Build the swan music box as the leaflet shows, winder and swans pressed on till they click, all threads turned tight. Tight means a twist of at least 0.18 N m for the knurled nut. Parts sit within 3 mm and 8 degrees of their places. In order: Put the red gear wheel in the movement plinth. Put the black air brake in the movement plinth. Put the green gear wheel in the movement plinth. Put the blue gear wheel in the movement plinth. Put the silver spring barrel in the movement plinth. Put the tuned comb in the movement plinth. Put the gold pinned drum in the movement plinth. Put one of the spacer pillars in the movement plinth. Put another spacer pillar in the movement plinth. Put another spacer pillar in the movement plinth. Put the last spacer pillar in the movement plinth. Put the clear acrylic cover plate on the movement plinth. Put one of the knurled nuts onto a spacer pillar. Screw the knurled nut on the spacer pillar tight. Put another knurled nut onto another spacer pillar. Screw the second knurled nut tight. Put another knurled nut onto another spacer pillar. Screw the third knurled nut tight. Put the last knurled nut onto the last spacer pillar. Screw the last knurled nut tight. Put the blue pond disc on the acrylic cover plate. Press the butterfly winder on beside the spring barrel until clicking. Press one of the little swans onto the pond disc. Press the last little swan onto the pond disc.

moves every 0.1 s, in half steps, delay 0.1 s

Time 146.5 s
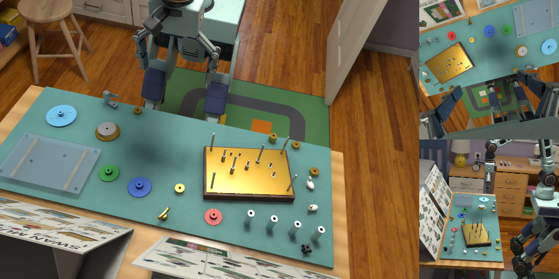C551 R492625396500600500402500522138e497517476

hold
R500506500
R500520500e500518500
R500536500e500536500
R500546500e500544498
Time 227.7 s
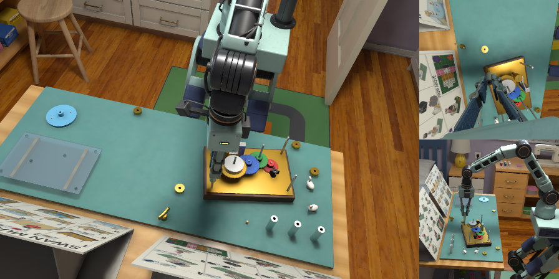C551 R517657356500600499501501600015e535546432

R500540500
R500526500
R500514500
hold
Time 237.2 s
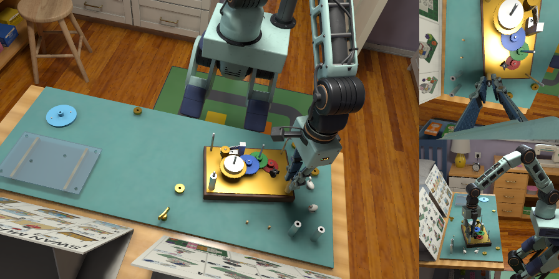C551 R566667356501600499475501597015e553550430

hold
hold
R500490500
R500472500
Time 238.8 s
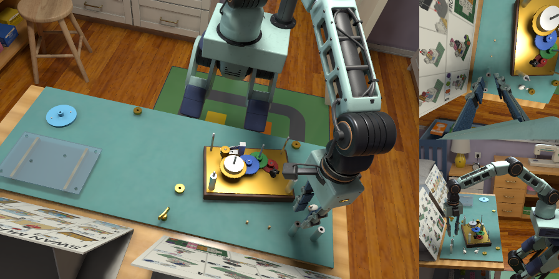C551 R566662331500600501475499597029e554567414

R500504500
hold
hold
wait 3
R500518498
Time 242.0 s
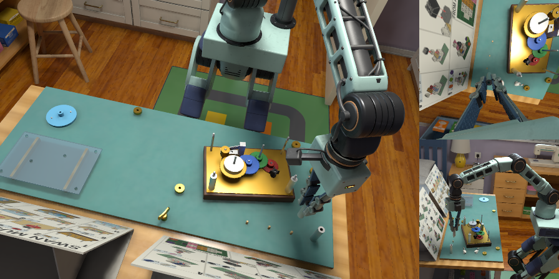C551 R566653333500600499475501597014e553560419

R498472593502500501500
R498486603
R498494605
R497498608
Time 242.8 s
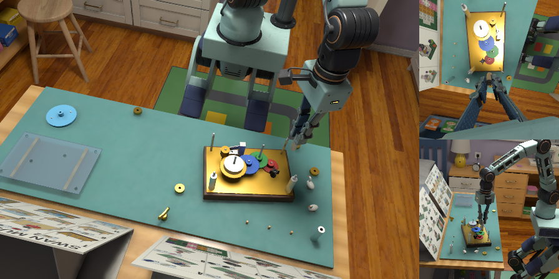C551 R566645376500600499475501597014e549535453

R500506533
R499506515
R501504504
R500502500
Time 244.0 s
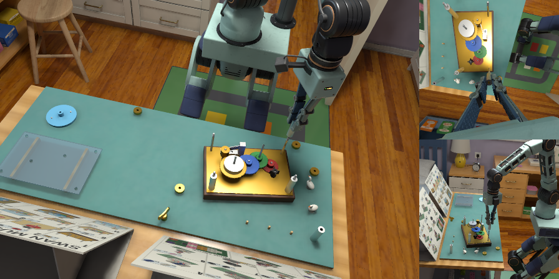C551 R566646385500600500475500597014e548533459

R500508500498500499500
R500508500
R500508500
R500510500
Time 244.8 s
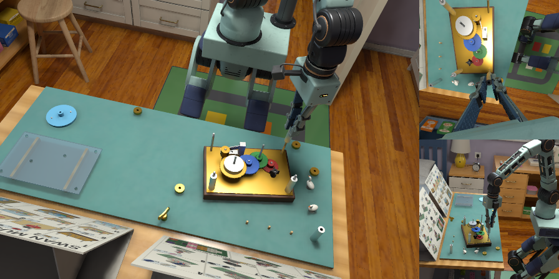C551 R566653385500600499475501597014e548533457

R500554500
R500552500
R500540500
R500526500
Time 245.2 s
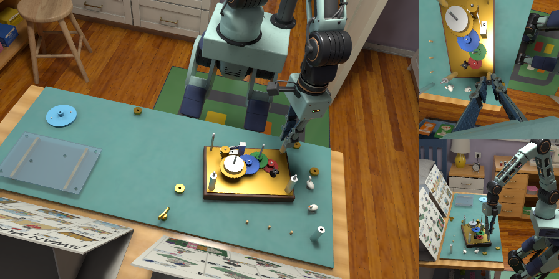C551 R566664385500600499475501597014e550536451

R500514500
R500508500
hold
hold
R500504500500500500510
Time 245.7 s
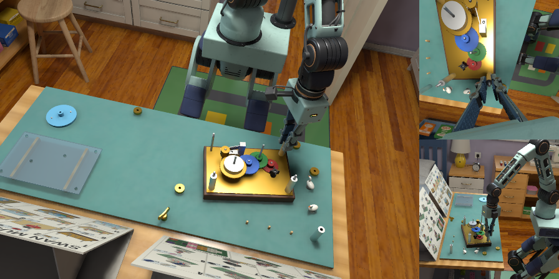C551 R566667385500600499475501597014e551537449

R500504500500500500508
hold
hold
R500488500
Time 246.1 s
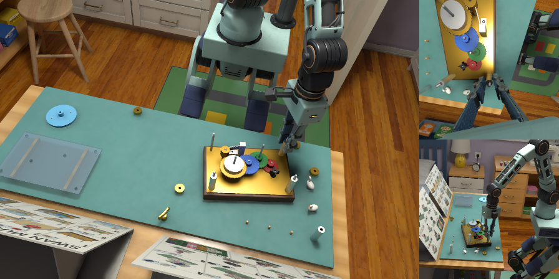C551 R566668385500600499475501597022e551537448

R500470500
R500452500
R501440498
R506444480500500500507
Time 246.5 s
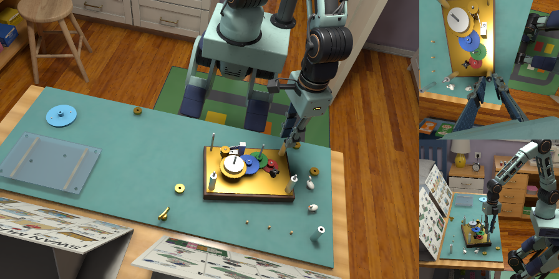C551 R566662385500600499475501597022e550536452

R512456454
R516478428
R520498413
R524508402
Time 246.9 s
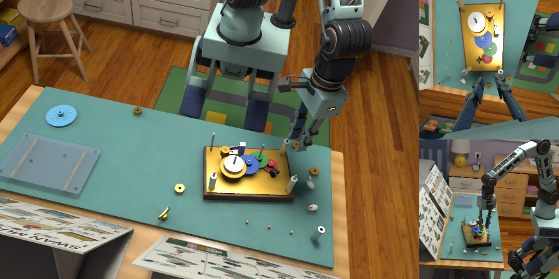C551 R569652373500600499475501597029e550536450

R526510401500500500500
R526508401
R526508401
R526510401
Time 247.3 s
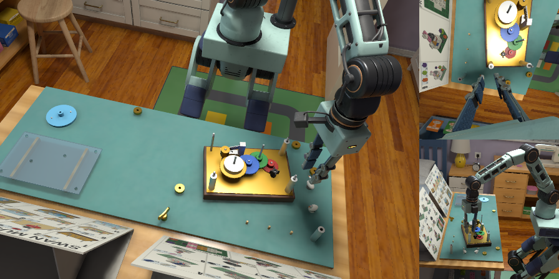C551 R574654352500600500475500597029e555548433

R524510402500500500500
R520516413
R518528428
R511532452
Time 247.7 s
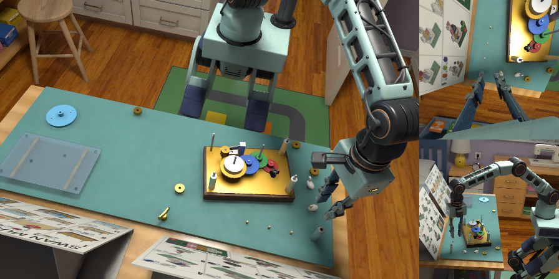C551 R579657332499600501475499597029e559565416

R507528476
R502516493
R501510498
hold
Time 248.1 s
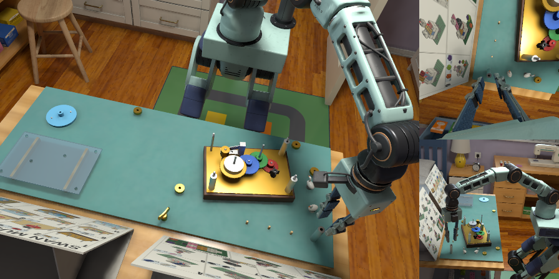C551 R580662327500600501475499597029e560574411

hold
hold
hold
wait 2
R500518500
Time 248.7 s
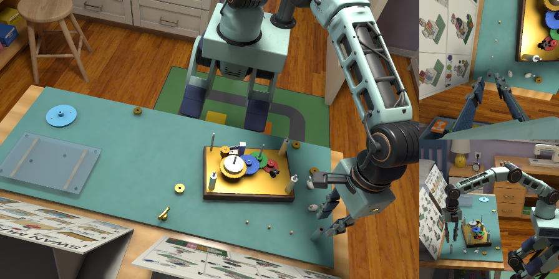C551 R580662327500600500475500597029e560574411

R500536500
R500542500
R500536500
R500534500
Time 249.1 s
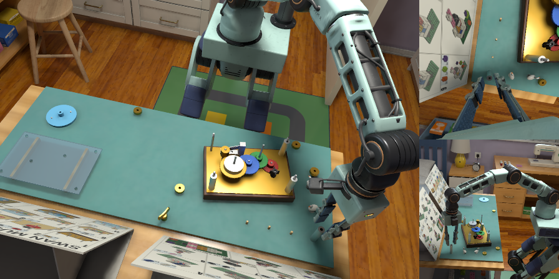C551 R580668327500600500475500597029e561576410

R500528500
R500516500
R500506500
hold
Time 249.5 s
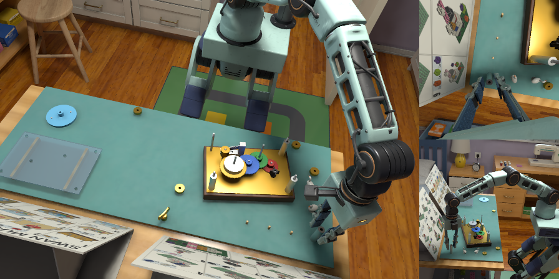C551 R580674327500600500475500597029e561578409

hold
R500500500500500500471
hold
hold
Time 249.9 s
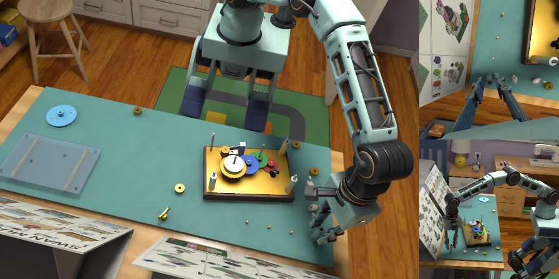C551 R580674327500600500475500597026e561578409

hold
hold
hold
hold
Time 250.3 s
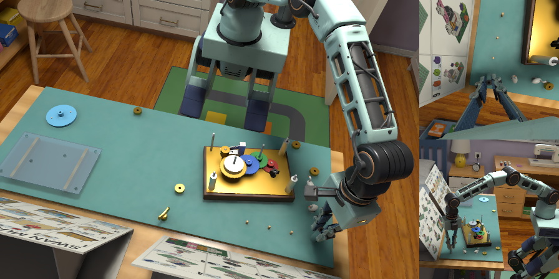C551 R580674327500600500475500597014e561578409

hold
R500480500
R499458502
R490442511
R478440520
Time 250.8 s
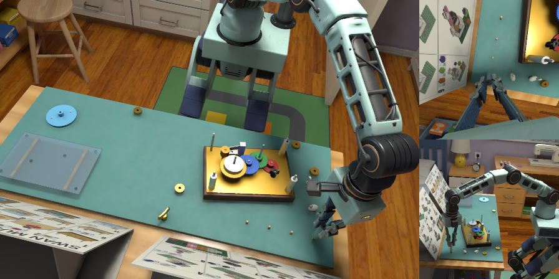C551 R580668328500600500475500597014e561576410

R457444537500500500500
R439454554
R429462564
R426466567e456430556
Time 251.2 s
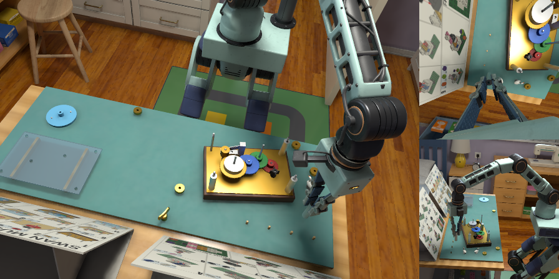C551 R569657337500600499475501597014e556562418

R426468567
R424468568
R426468567
R426468567
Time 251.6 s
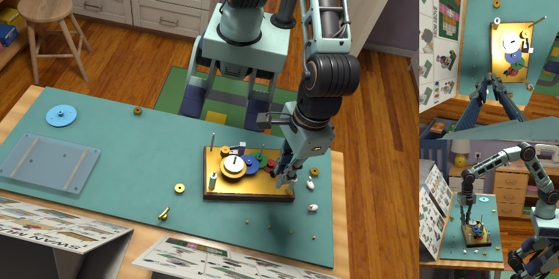C551 R553650352500600499475501597014e547547432

R424468568
R424468568
R426468567
R427470565
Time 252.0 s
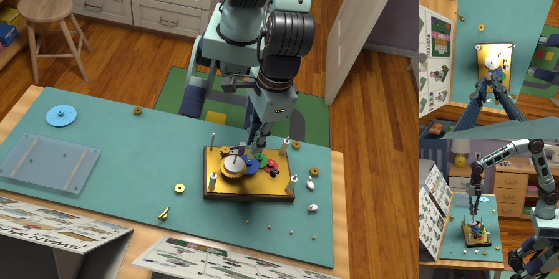C551 R537643367500600499475501597014e541538446

R424474568
R429484564
R442508551
R459530534
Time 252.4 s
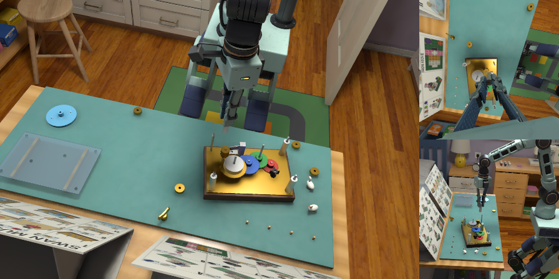C551 R521639381500600499475501597014e537532459

R479534515
R492528508
R499516502
R500508500
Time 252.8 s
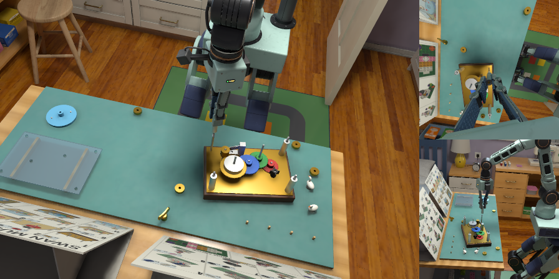C551 R517646385500600500475500597014e535532459

hold
hold
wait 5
R500502500498500500500
R501504498
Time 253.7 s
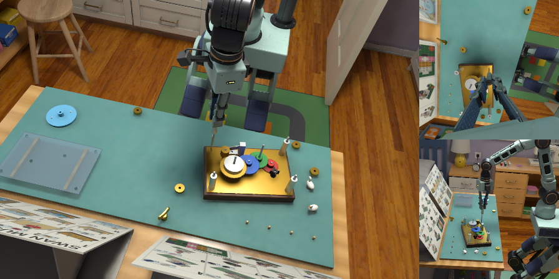C551 R517646385500600500475500597014e535532459

R502506500498500500500
R500508500
R500508500
R500512500
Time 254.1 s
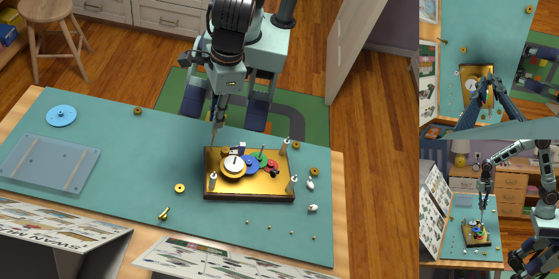C551 R517648385500600499475501597014e535532459

R500522500
R500534500
R500544500
R500558500
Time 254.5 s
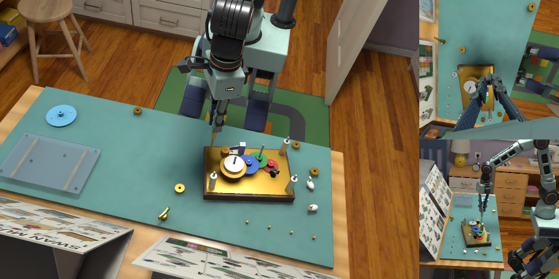C551 R517651385500600499475501597014e535533457

R500568498
R500548500
R500534500
R500524500
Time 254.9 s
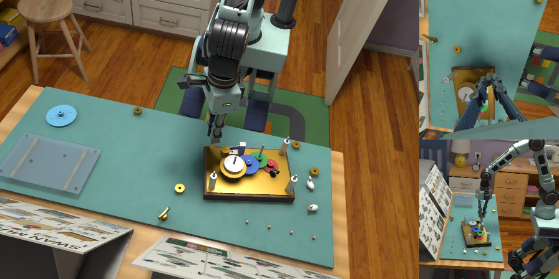C551 R517663385500600499475501597014e534536450

R500512500
R500504500
R500502500
hold
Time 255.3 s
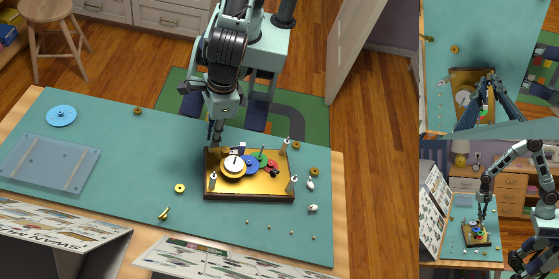C551 R517667385500600499475501597014e534537448

hold
R500500500500500500510
R500500500500500500508
hold
